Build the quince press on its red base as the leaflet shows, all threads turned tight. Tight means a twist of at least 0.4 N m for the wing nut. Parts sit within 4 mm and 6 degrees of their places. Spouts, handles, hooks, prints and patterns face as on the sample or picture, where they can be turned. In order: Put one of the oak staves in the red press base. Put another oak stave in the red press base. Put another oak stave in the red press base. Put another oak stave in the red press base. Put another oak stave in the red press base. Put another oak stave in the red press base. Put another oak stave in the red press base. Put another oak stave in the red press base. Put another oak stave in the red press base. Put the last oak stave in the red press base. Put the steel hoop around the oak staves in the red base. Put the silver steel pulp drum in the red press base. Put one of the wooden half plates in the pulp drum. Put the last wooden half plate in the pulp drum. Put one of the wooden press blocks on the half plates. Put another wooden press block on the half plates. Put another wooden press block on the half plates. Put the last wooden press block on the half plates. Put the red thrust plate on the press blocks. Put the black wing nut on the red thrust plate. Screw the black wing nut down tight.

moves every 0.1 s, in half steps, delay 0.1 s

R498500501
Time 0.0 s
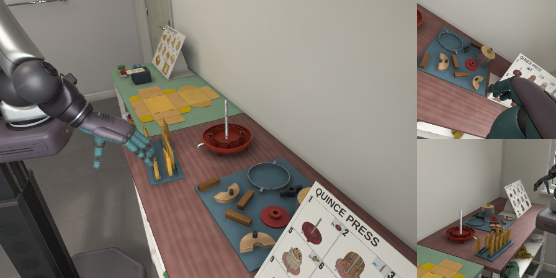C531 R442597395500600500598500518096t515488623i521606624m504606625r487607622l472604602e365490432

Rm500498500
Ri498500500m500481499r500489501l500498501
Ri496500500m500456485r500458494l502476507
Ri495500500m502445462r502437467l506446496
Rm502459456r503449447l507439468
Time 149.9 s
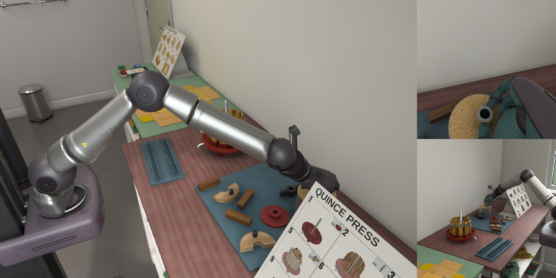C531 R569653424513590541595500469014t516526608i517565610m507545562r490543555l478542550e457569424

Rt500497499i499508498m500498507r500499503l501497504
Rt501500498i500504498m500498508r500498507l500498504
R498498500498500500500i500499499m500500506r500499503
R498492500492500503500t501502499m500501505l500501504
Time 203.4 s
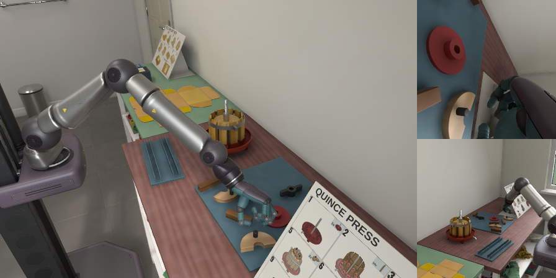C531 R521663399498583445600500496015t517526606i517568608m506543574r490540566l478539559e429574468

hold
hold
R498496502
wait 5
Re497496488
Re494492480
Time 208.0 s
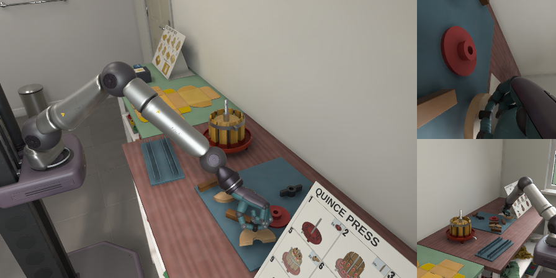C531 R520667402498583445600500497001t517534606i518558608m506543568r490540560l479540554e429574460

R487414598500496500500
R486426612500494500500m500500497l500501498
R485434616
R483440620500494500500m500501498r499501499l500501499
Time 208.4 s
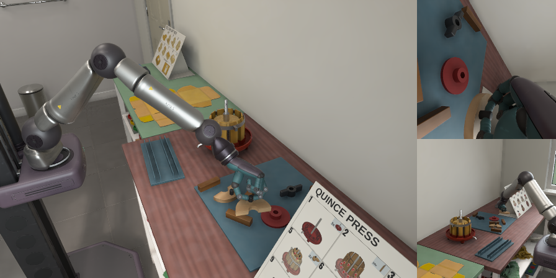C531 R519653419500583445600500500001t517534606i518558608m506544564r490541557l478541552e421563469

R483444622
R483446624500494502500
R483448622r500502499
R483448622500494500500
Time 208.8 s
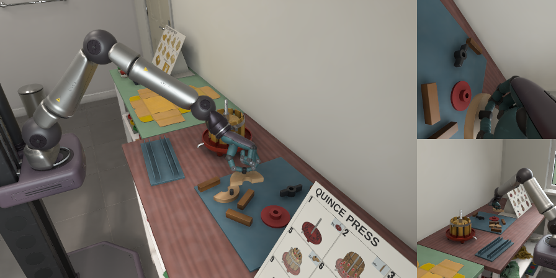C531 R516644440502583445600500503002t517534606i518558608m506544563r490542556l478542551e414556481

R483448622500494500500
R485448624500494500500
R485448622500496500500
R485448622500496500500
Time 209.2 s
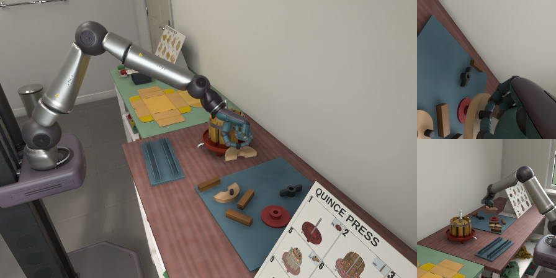C531 R514635461504583445600500507002t517534606i518558608m506544563r490543556l478542551e406552490

R483448622500494500500
R483448624500494500500
R483450622500494500500
R485448622500494500500
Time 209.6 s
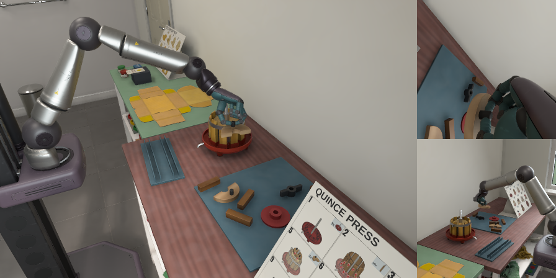C531 R512627482506583445600500510002t517534606i518558608m506544563r490543556l478542551e400549497

R485448622500494502500
R485448622500494502500
R483450622500494500500
R483454620t501505498i502493496m500501500
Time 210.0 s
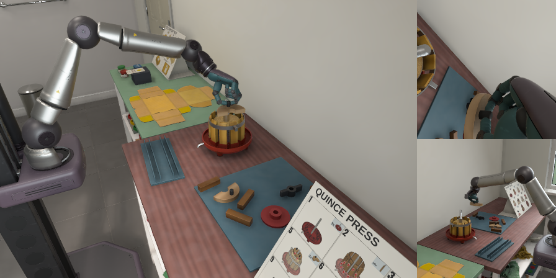C531 R509618504507583445599500513002t517534606i518558608m506544563r490543556l478542551e396549502

R483460618500496500500
R485476616500496500500
R486496612500494500500
R487522600
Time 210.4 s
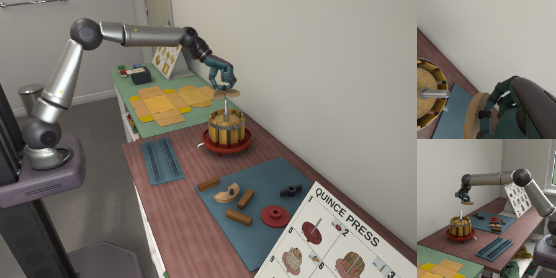C531 R507612524509583445599500516002t518534606i520558608m506545563r490543556l478542551e395552509

R489546581502496500500
R491566557
R493578537
R496582518500498500500e514528521
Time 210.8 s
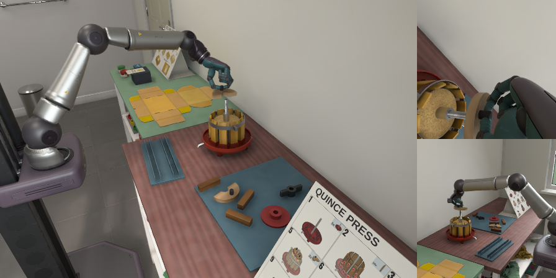C531 R505621539510583446598500518002t518534606i520558608m506545563r490543556l478542551e397558516

R499580508
R498570502
R498554498
R498532498
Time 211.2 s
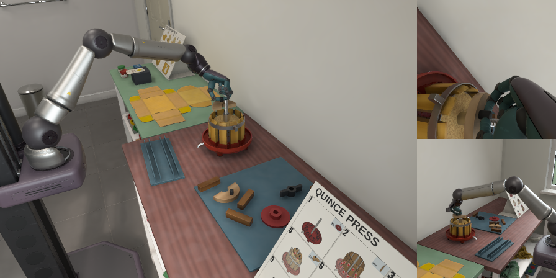C531 R505634541510583445598500519002t518534606i520558608m506545563r490543556l478542551e399563519

hold
R500502498
hold
hold
hold
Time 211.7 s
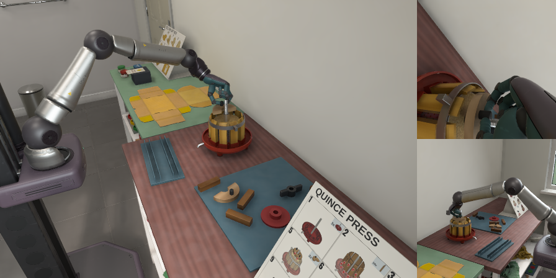C531 R505637541510583446598500519002t518534606i520558608m506545563r490543556l478542551e399564520

hold
hold
R499498494
hold
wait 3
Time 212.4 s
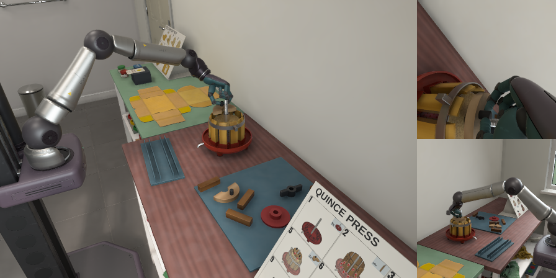C531 R505637540510583446598500519002t518534606i520558608m506545563r490543556l478542551e399564520

R500504496495502492500
R502512496491506487500
R502526496489506487500
R502532496491504491500
R499534494495502494500
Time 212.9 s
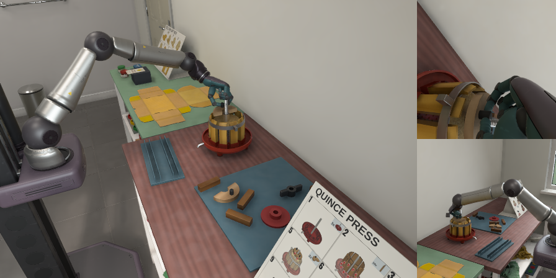C531 R506639540513580442599495517002t518534606i520558608m506545563r490543556l478542551e398566524

R499530492
R499522494
R501514494
R500506496
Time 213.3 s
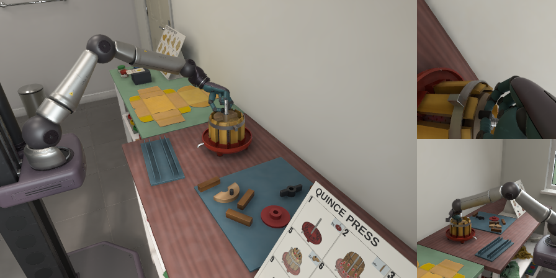C531 R506645539515579440599494516002t518534606i520558608m506545563r490543556l478542551e398569526

R500502496
hold
hold
Rt501503499i500497498
R498498496t501500500i500499500
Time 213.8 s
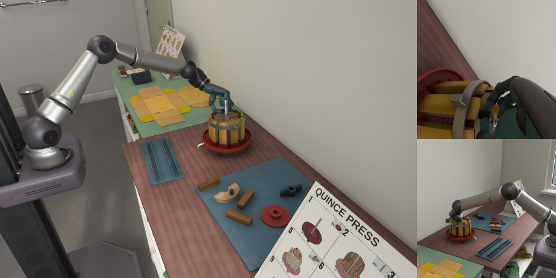C531 R506646539515579440599493516002t518534606i520558608m506545563r490543556l478542551e398570527

R498496496t500498500i500502500
Rt500495500i500504500
R500494498t499493500i499507499m500499503r500499502l500499501
R500490498m500499506r500496504l501498505
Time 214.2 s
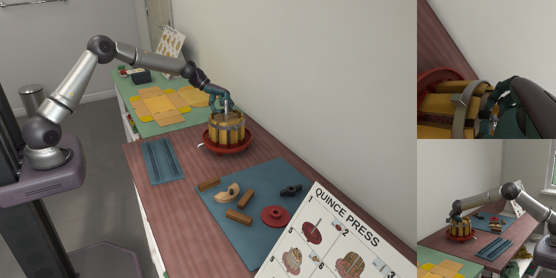C531 R506646539515579440599494516007t518531606i519561608m506545563r490543556l478542551e398570526

R500478498t500499500i499504500r500499505l500499503
R498464498i499501500m500500506r500499503l501498504
R498440498m500499505r500501504l501498503
R498426498m500499505
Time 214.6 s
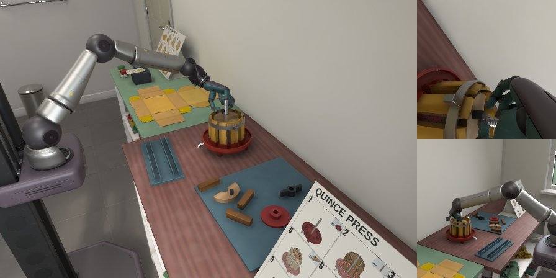C531 R506642539515579440599493516012t517528606i518566607m506544570r490541561l478540556e398568526

R500428496r500501503l500500502
R500444496r500500502
R500466496l500500501
Rr500499501l500500501
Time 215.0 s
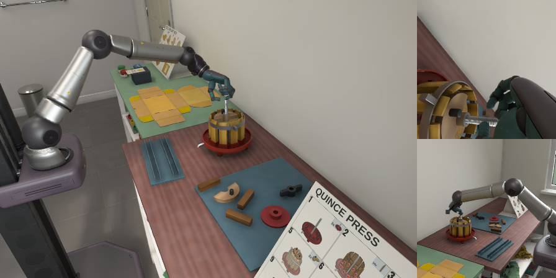C531 R506631539515579440599493516011t518528606i518566607m506543574r490541564l479539558e397564523

Rr500499501
hold
R498498498
hold
Rt500499502i499501503m500500501
Rt500494508i499509511m499501511
Rt500480517i500524517m498515535
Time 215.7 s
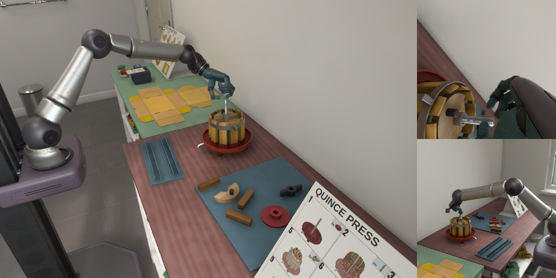C531 R506630539515579440599493516012t518528607i517567610m506543575r490540566l478539559e396564522

Rt499467516i503533513m499537546
Rt500470509i505525506m501558537
Rt498479500i506512500m502543517
Rt498491498i504506499m501527502
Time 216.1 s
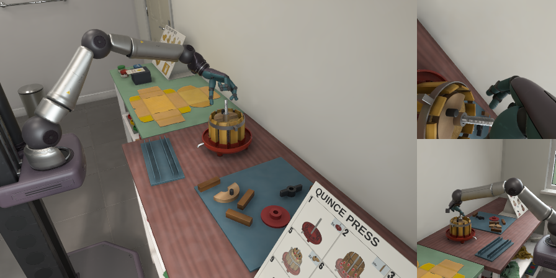C531 R506630539515579440599493516086t517494625i520602625m505588626r490540566l478539559e396564522

Rm500511499
Ri501503499m500507499
R499490494502498500500t499511501i501486501m500488500
R499474490506496501500t500511501m500488500
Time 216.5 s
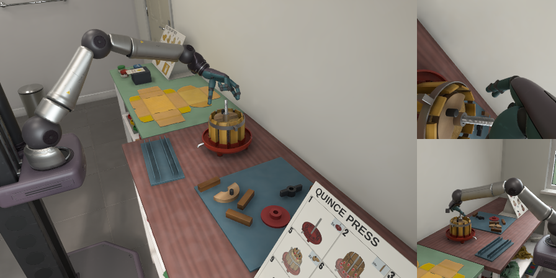C531 R506630539515579440599493516096t515488623i523605624m506605625r490540566l478539559e396564522

R499466470510490503500t500514501i500487500m500488500
R500470436519484506500t500511500i500489500m500488500
R499488404521480508500t500512500i500488500m500488500
R497512384523480508500t500511500i500488500m500488500
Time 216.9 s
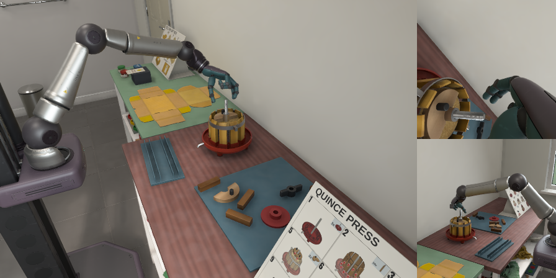C531 R506625533517583447597495522066t515505625i524586625m506587625r490540566l478539559e395558517

R497530378523480508500t500511500i500488500m500488500
R498538376523480508500t500510500i500488500m500488500
R500540375521480510500t500509500i500495500m500495500
R500542373521480510500t500508500i500496500m500495500
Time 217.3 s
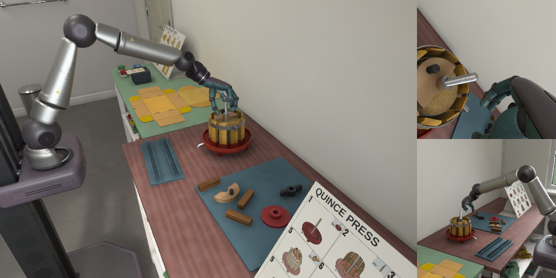C531 R506631513518590460594496533038t515518625i524570626m506572626r490540566l478539559e394548501

R500542373521480510500t500502499i500497499m500497499
R500542373521482510500t500505499i499494499m500494499r500500498l501501498
R500540373519482510500t500502500i500499500m500499500r500500501l501500500e531504359
R500540373519482512500t500506499i500499500m500498500r500500499l500500499e531516357
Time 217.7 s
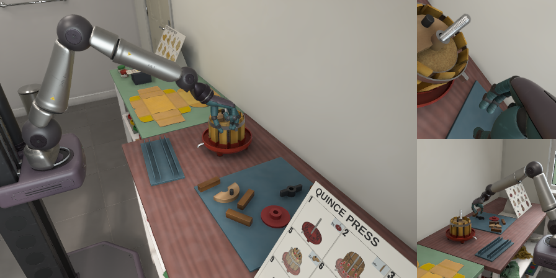C531 R507639492516595473590497543027t515524624i523566625m506567625r490540565l479539558e399545479

R500542373519480512500t500501500i500501500r500500501l500500501
R502540373519480512500t500499500i500502500m500501500l500500501
R502540373519480512500t500498501
R503540377519482512500
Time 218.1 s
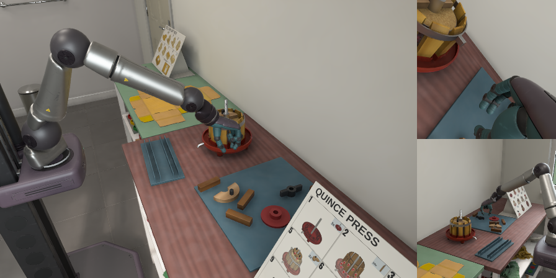C531 R507646472510598485585499553026t515526624i524567625m506568625r490540566l479539559e404549454

R499544386517482512500
R500546396515484513500
R500546418513486511500
R501542444511488509500
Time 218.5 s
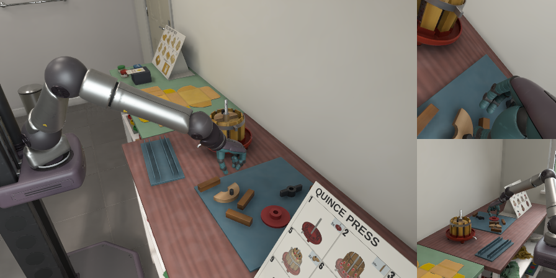C531 R507654453504600496579500561028t515525625i524568625m506569625r490540566l479539559e407560431

R497532468507492507500
hold
hold
hold
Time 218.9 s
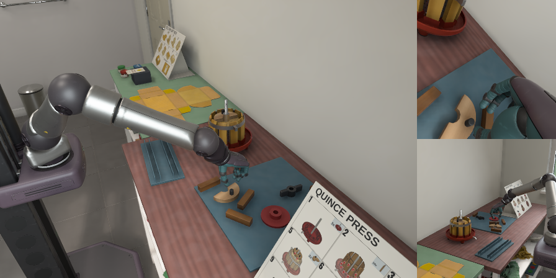C531 R507659447500600500576500565028t515525625i524568625m506569625r490540566l479539559e409568424

hold
hold
hold
R498498502
R498498504
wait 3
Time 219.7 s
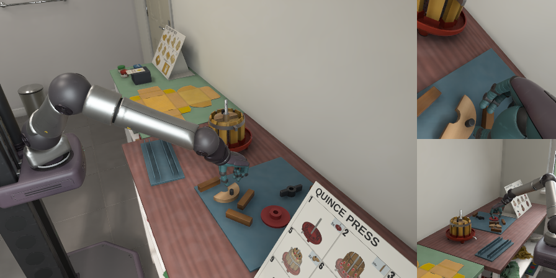C531 R507659448500600500576500565028t515526625i524568625m506569625r490540566l479539559e410568424

R496514502t500503500i500497500m500497500
R496528504500498498500t500505499i500499500m500498500
R496542504t500502500i500497500m500497500
R498546502t500504499i500499500m500499500
R498544500t500499500i500501500m500501500
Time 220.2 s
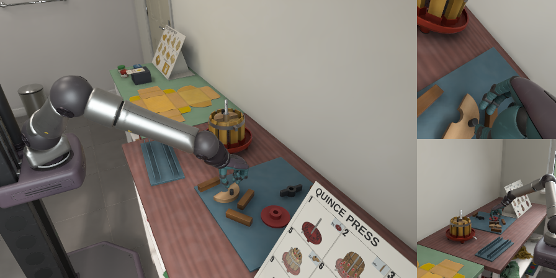C531 R507663448500600500576500565022t515529624i524567625m506566625r490540566l479539559e411570424

R498538500i500499500m501500500
R496524500i500499500
Rm500499500
R498502500500500500500
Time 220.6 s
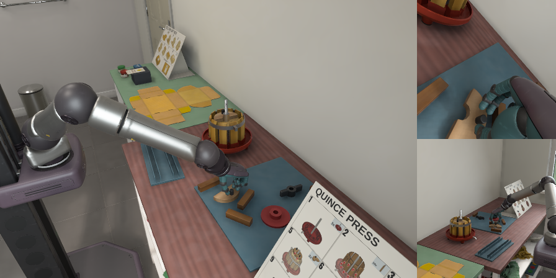C531 R507670448500600500576500566022t515528624i524565625m507566625r490540566l479539559e412573422

R498498502t500504500i500496500m500495500
hold
Rt500504500i500496500m500495500
Rt500504500i500496500m500495500
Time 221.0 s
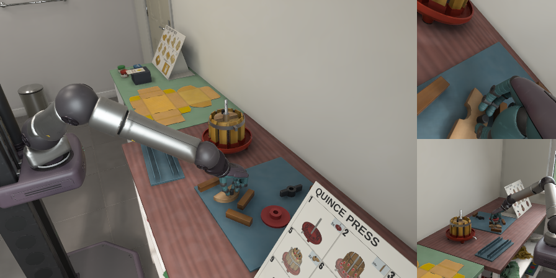C531 R507671448500600500576500566016t515531624i524562625m507562625r490540566l479539559e413574422

Ri500496500m500495500
Rt500504500i500496500m500495500
Rt500499500i500496500m499500500
Ri500496500m500501500
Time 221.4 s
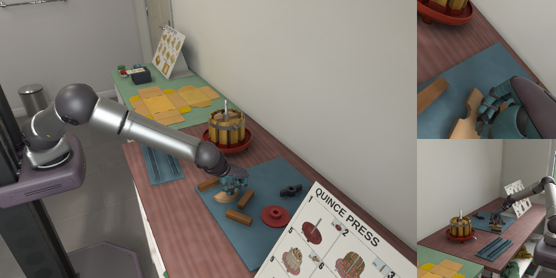C531 R507671448500600500576500566009t515533624i524558625m507558626r490540566l479539559e413574422

Ri500495500
Ri500495500
Rt500504499i499499499m500497499
Rt500508498i499499498m499496498r500500498l500501498
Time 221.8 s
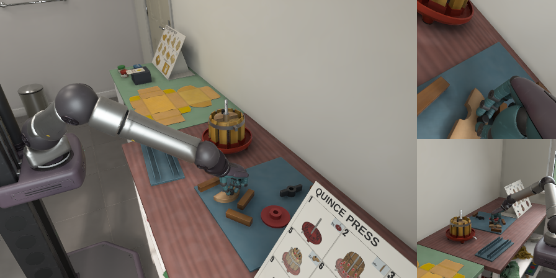C531 R507671448500600500576500566009t515532624i524553626m507559626r490540566l479539559e413574422

R498496500i499500499r500500497l501500497
R498480500i500498499m500496498
R498460504t501507498m500495498r500500497l501500498
R500432522500504500500t501508498i499497499r500500497l500500498
